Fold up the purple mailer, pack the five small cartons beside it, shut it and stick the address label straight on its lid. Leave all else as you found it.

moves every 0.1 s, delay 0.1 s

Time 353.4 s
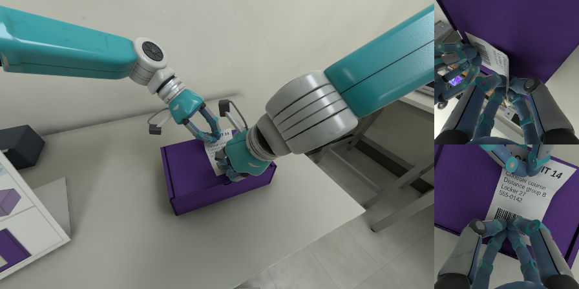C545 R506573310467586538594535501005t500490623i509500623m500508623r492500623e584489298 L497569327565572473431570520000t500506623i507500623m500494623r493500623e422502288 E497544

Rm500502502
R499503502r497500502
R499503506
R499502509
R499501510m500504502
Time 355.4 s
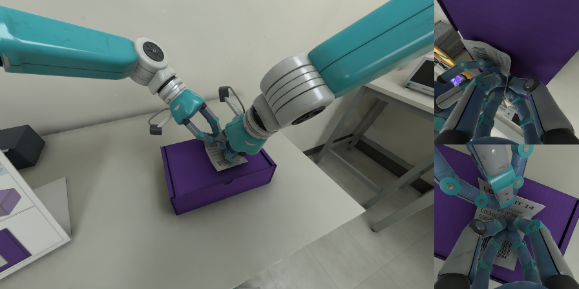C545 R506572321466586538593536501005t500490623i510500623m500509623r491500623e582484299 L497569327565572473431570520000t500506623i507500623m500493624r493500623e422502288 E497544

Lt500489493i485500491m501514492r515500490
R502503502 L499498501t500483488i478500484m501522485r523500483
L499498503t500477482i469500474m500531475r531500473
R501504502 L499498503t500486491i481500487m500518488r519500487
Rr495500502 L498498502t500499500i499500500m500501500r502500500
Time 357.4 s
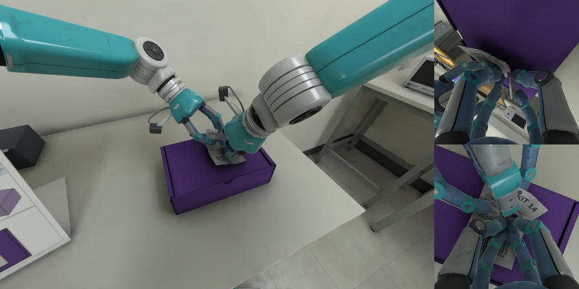C545 R506573323467586538594535501004t500490623i510500623m500508623r492500623e582485299 L497569327565571473431570520024t500519623i519500623m500481623r475500624e423502288 E497544

Lr503500499
Rm500510504r492500504 Lr503500499
Lr503500499
Rr491500504 Lr503500499
hold
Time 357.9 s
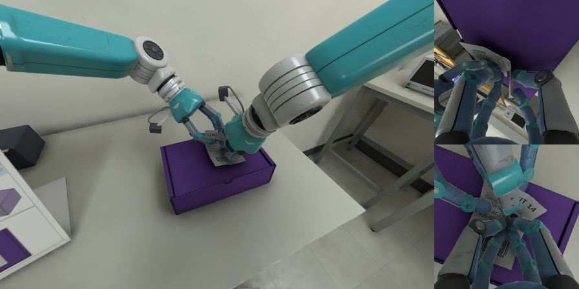C545 R506573323467586538594535501004t500490623i510500623m500508623r492500623e582485299 L497569328565571473431570520024t500519623i519500623m500481623r479500623e423502288 E497544

Rm500511504 Lr502500500
hold
Rr490500504 L499499499
Rm500511504 L496499499501501500500e495496501
L494499499503501501500r501500500
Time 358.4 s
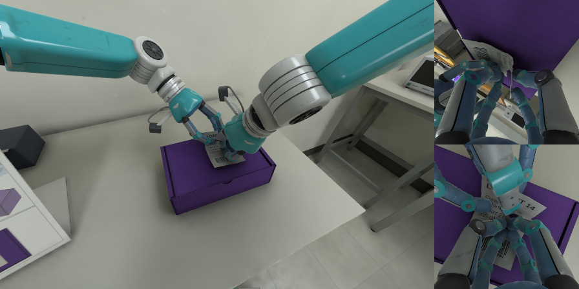C545 R506573323467586538593535501004t500490623i510500623m500508623r492500623e582485299 L496569328565571474431570520024t500519623i519500623m500481623r481500623e422502288 E497544

L494499500503500501500
Rm500512504r489500504 L494499501504499501500
L493499502505500502500r504500498
Rm500512505 L494499504506500503500r506500497
L500499500500500500500
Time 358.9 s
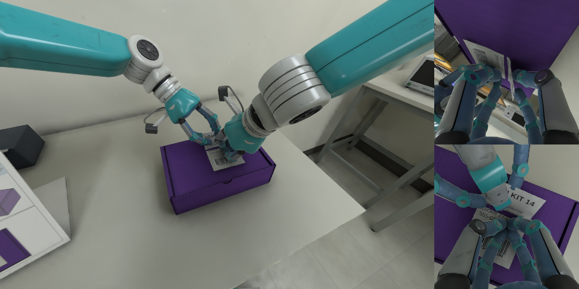C545 R505573323467586538593536502005t500490623i510500623m500509622r492500622e582485299 L494569328563574478430567525024t500519623i519500623m500481623r477500625e418500288 E497544

Lr507500496
Rr489500505 Lr506500497
hold
L499499499r505500498
Rm500511505 Lr505500498
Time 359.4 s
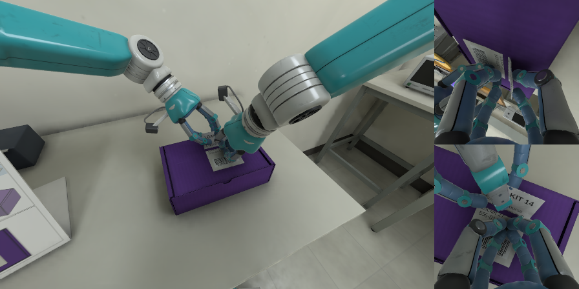C545 R505572323467586538593536502006t500490623i510500623m500509623r491500623e582485299 L494569328563574478430567525024t500519623i519500623m500481623r480500623e418500288 E497544

hold
L499499501502500501500r505500498
R501506499m500511505 L499499502504500502500
L499499503506500502500
L499499504507500502500r499500501
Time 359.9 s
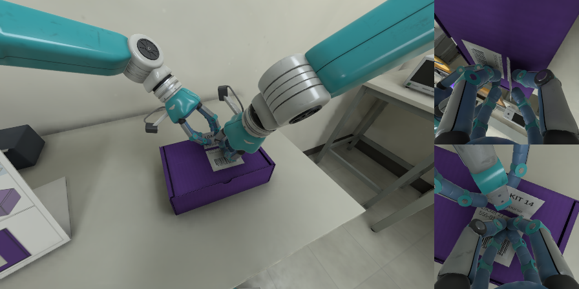C545 R505572323467586538593536502005t500490623i510500623m500509623r491500623e582485299 L494569328562576480429565527024t500519623i519500623m500481623r484500622e418500289 E497544

L499499504507500502500r497500502
L498499504506500502500
L497500504506500502500r498500501
L498500503505500502500
L499499502503500501500
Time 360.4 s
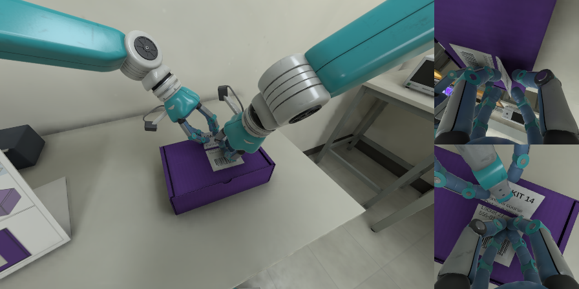C545 R505572323467586538593536501005t500490623i510500623m500509623r491500623e582485299 L493570331559580489427559535024t500519623i519500623m500481623r482500623e415497289 E497544

hold
hold
Rr488500505
Rm500511506
L500499501
L499500501
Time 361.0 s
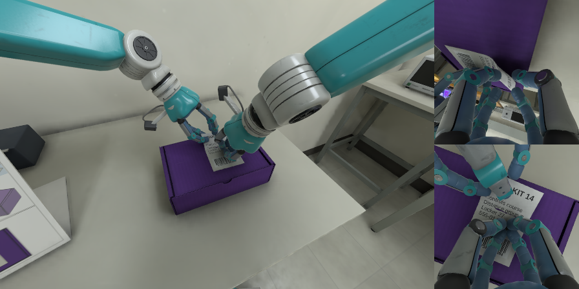C545 R505572323467586538593536501005t500490623i510500623m500509623r491500623e582485299 L493570331558581491427557537024t500519623i519500623m500481623r482500623e414497289 E497544

Rm500512505
R501507498
R501506498 L500499501
Rm500513504
Rr489500504 L499499502
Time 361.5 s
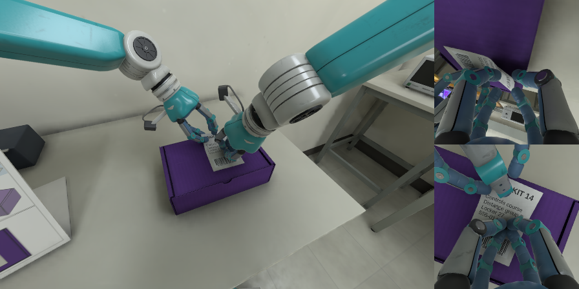C545 R506572323467586539593536502005t500490623i510500623m500508624r491500623e582484299 L492570332558581491427557536024t500519623i519500623m500481623r482500623e415497289 E497544

L494498510500500501500
L489493514500500503500t500501500i501500500m500499500r499500500
L484481509501500509500e495475508
L480473499502500515500t500502500i502500500r498500500
L478472490502500517500t500501500m500499500
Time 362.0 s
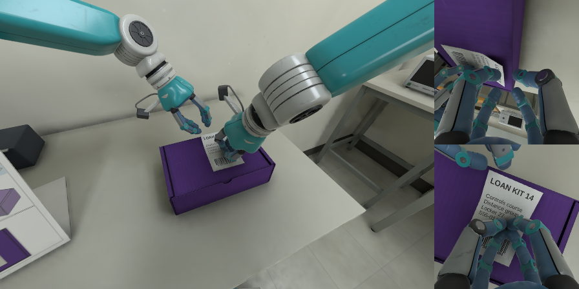C545 R505572323467586538593536502005t500490623i510500623m500509623r491500623e582484299 L487565336551586492422550537026t500520623i519500623m500480623r481500623e415493291 E497544

L477476483501500517500t500501500m500499500r498500500
R501506498m500513504 L476482478501500518500i501500500m500499500
L476487473501500518500t500501500i501500500m500498500
L476488471501500518500r499500500e496465501
L478490474501500516500m500499500e499469500
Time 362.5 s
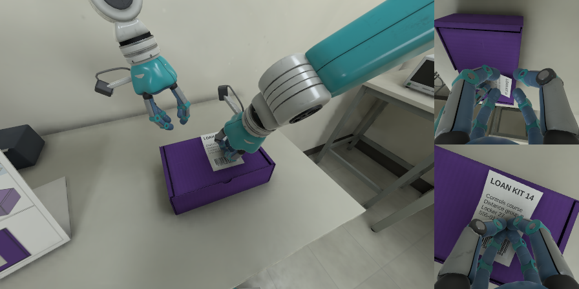C545 R505572323467586538593536502006t500490623i510500623m500509623r491500623e582484299 L473555325520598495410521538029t500521623i521500623m500479623r479500623e408472293 E497544

L487494486500500509500
R501506499m500512505
hold
L501499500500500500500
hold
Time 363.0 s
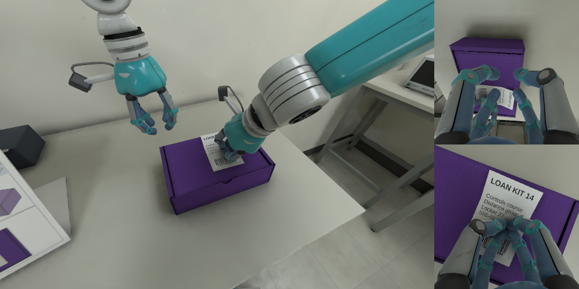C545 R505573323467586538593536502006t500490623i510500623m500509623r491500623e582485299 L468554320509599496408510538030t500521623i521500623m500478623r478500623e407464293 E497544

hold
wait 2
R498506498
R495506497
R493505494
R492505491m500511505r489500505
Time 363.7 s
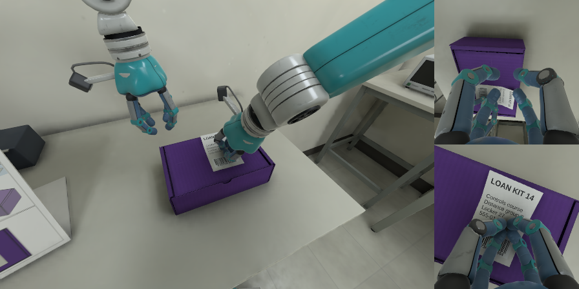C545 R505572323467586539594535501006t500490623i510500623m500510623r491500623e581485299 L468554320509599496408510538030t500521623i521500623m500478623r478500623e407464294 E497544

R495505488m500510505
R500506486 L500499499
R502507486
R503508486m500509504r490500504
R504509486
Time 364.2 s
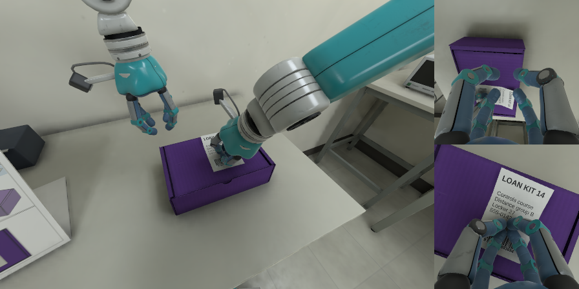C545 R503572319467586539594535502006t500490623i510500623m500510624r491500624e581486299 L468554320509599496408510538030t500521623i521500623m500478623r478500623e407464293 E497544

R504509485r489500504
R504509486
R505509486m500512505r488500504
R504509488
Rm500513505r487500505
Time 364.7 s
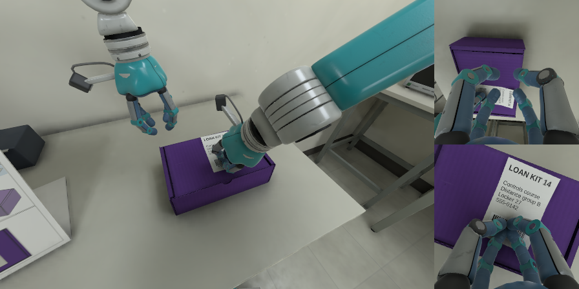C545 R504573314466586539593536502004t500490623i510500623m500507623r492500623e582488298 L468554320509599496408510538030t500521623i521500623m500478623r478500623e407464293 E497544

R503509493r487500505
Rm500514505
Rr486500505
R501508498m500515505
R499507504m500515506
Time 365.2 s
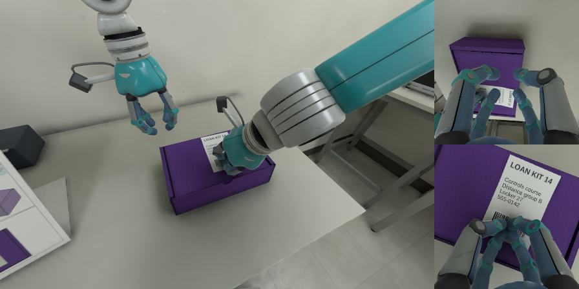C545 R504573314466586539593536502003t500490623i510500623m500507622r493500622e583488298 L468554320509599496408510538030t500521623i521500623m500478623r478500623e407464293 E497544

R498505509m500516506r485500506
R497503514r485500506
R497503516m500515506
R497502516
R497502516
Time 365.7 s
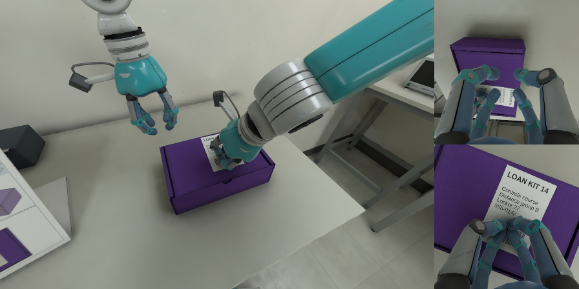C545 R503572318466586538593536501007t500490623i510500623m500511624r488500624e580485299 L468554320509599496408510538030t500521623i521500623m500478623r478500623e407464294 E497544

R497501515m500511504r491500504
R497501515m500509503r493500503
R497501515m500507502r496500502
R497500515m500504502r498500502
R496499515m500503501r499500501
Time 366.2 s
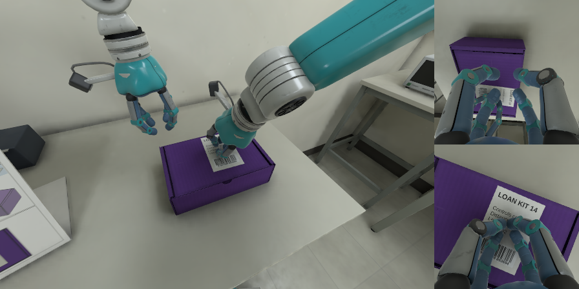C545 R501571325467586538594535501012t500490623i510500623m500516626r484500626e577482300 L468554320509599496408510538030t500521623i521500623m500478623r478500623e407464293 E497544

R496499515m500501501r501500500
R495499514m500499500r503500499
R497498510m500498499r504500499
Rm500498499r505500498
Rm500496498r505500497
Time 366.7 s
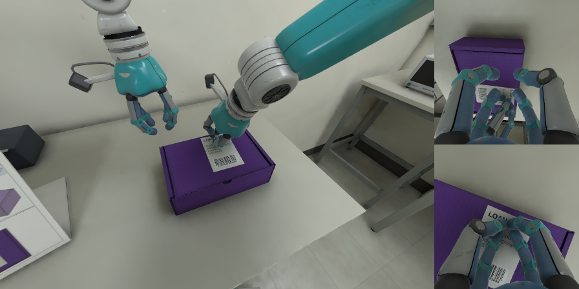C545 R499571332467587538594535501011t500490623i510500623m500515626r486500626e573481301 L468554320509599496408510538030t500521623i521500623m500478623r478500623e407464293 E497544

Rm500495498
R500499500m500496498
R496501505
R491504511e482496501
R487504509e477495501
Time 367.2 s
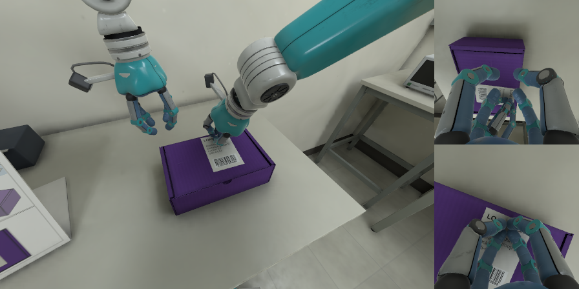C545 R498571333467586538594535501006t500490623i510500623m500510623r491500623e572481301 L468554320509599496408510538030t500521623i521500623m500478623r478500623e407464293 E497544

R484503501
R485502491
R488501485r499500501
R495501479
R503502474
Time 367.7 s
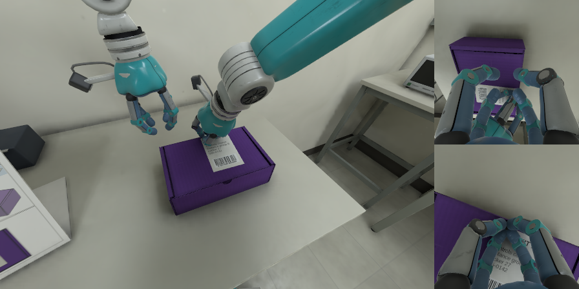C545 R491572333467586538594535501004t500490623i510500623m500508622r492500622e563480301 L468554320509599496408510538030t500521623i521500623m500478623r478500623e407464293 E497544

R508501473m500502501r498500501
R510501473m500502502
R510501473
R510500473r498500502
R510500472m500503501
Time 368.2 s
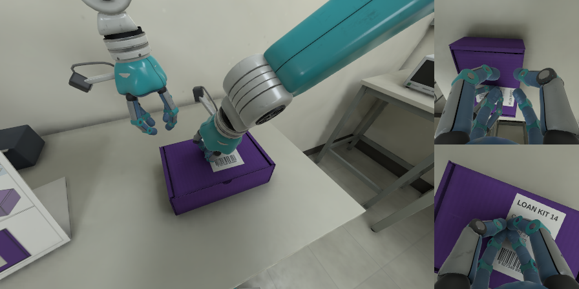C545 R494572320467586538594535501004t500490623i510500623m500508623r492500623e569482301 L468554320509599496408510538030t500521623i521500623m500478623r478500623e407464293 E497544

R511500473r498500501
R514501480
R518501490m500502501
R521500499
R523500505
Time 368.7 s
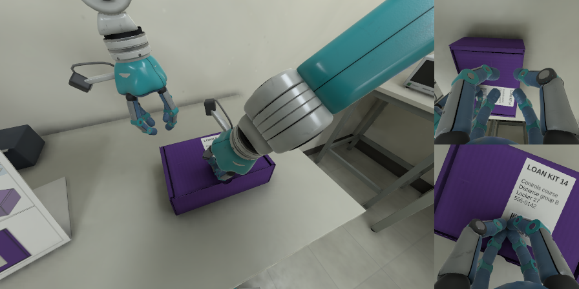C545 R501573310467586538594535501005t500490623i510500623m500509623r491500623e575484300 L468554320509599496408510538030t500521623i521500623m500478623r478500623e407464293 E497544

R523500508r498500501e522498497
R522500508
R516500505
R509500502
R503500500
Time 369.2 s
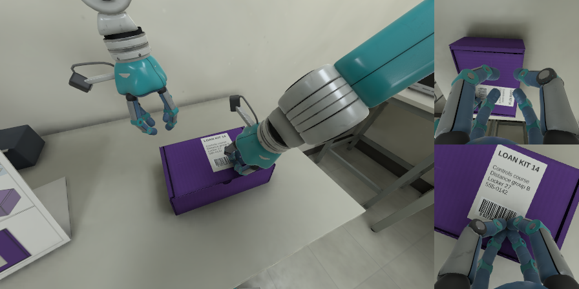C545 R511573313467586538594535501005t500490623i510500623m500509623r491500623e585482299 L468554320509599496408510538030t500521623i521500623m500478623r478500623e407464293 E497544

hold
hold
R499501504
R495502511
R493502517
R492502520r497500501
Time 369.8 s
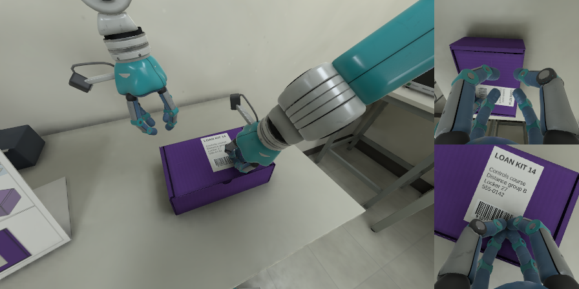C545 R510573316467586538594535501005t500490623i510500623m500508623r492500623e584481300 L468554320509599496408510538030t500521623i521500623m500478623r478500623e407464294 E497544

R493502522
R493502522m500504502
R493502522r496500502
R493502522
R493502522m500505502
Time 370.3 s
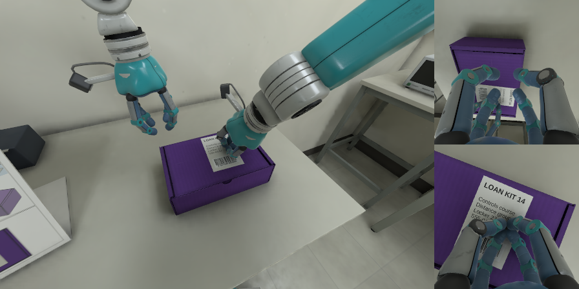C545 R506573327467586538594535501004t500490623i510500623m500508622r492500622e577478301 L468554320509599496408510538030t500521623i521500623m500478623r478500623e407464294 E497544

R493503522m500505503r496500503
R492503521m500506503
R491503519r495500503
R488503512
R484504502m500506503r494500503
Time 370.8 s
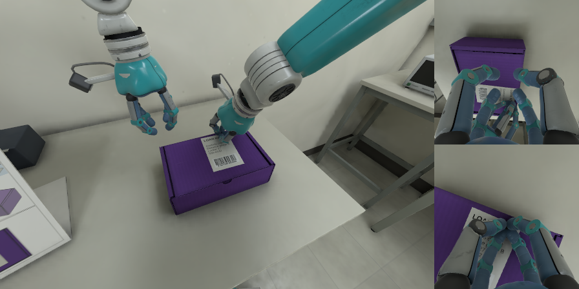C545 R502572338467586538593536501004t500490623i510500623m500508622r492500622e569476302 L468554320509599496408510538030t500521623i521500623m500478623r478500623e407464294 E497544

R481504494m500506503
R479504490m500506503e487510498
R484504491
Rm500506503r493500503
R497504496
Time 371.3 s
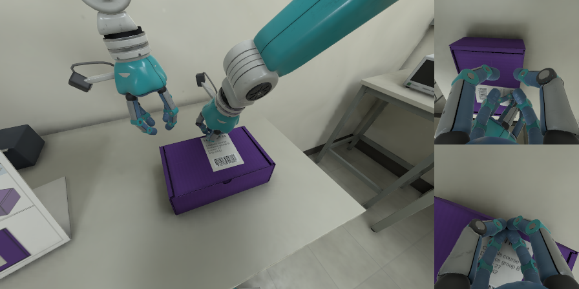C545 R494572337467586539594535501005t500490623i510500623m500508623r492500623e562477302 L468554320509599496408510538030t500521623i521500623m500478623r478500623e407464293 E497544

Rr493500504
Rm500506504
R499496495
R501486493t500499500i501500500m500508503r490500503
R509477493m500507502r491500502
R517472491m500500498r501500498
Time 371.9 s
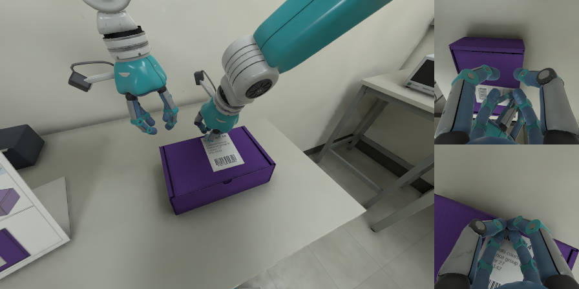C545 R493569335467586538594535501010t500490623i510500623m500513626r487500626e563475302 L468554320509599496408510538030t500521623i521500623m500478623r478500623e407463293 E497544

R524472489t500496500i504500500m500500497r501500497
R528474488t500499500i502500500m500497498r504500498
R530475487t500494500i507500500m500503499r497500499
R529475487t500498500i502500500m500501500r499500500
R529475487t500492500i508500500m500507500r493500500
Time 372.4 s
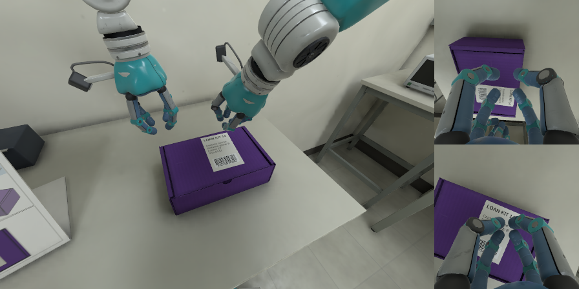C545 R506556330467586538593536501014t500487623i513500623m500514623r486500623e578462301 L468553320509599496408510538030t500521623i521500623m500478623r478500623e407463293 E497544

R529475487e530480491
R521482490i505500500e524486492
R509491496m500502500
R501498499
hold
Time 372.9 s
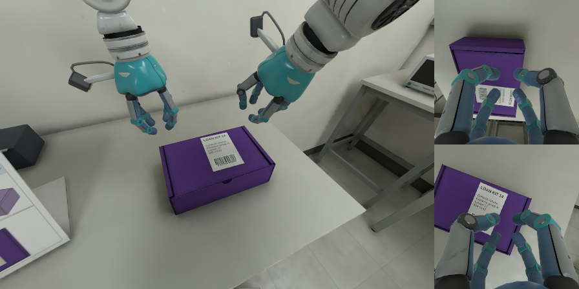C545 R518546325467586538593536501028t500479623i520500623m500520623r480500623e590454298 L468553319509599496408510538030t500521623i521500623m500478623r478500623e407463293 E497544

hold
hold
hold
hold
hold
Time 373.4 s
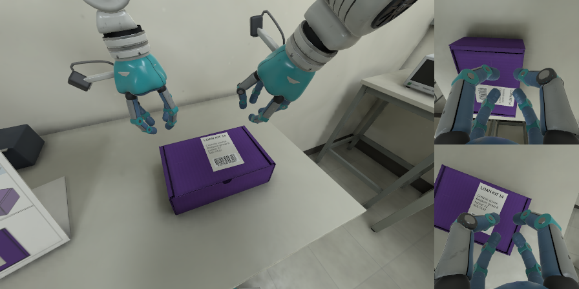C545 R517546325467586538594535501028t500479623i521500623m500520623r479500624e590453298 L468553320509599496408510538030t500521623i521500623m500478623r478500623e407463293 E497544

hold
hold
hold
hold
hold
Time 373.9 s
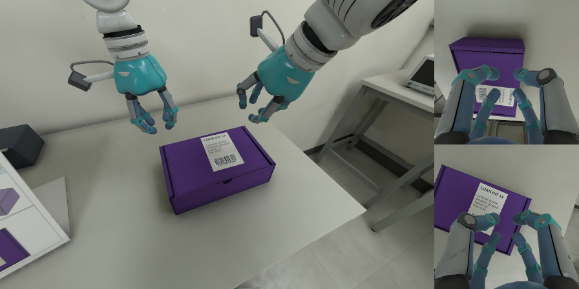C545 R517546325467586538594535501028t500479623i521500623m500520623r479500624e590454298 L468553320509599496408510538030t500521623i521500623m500478623r478500623e407463293 E497544

done
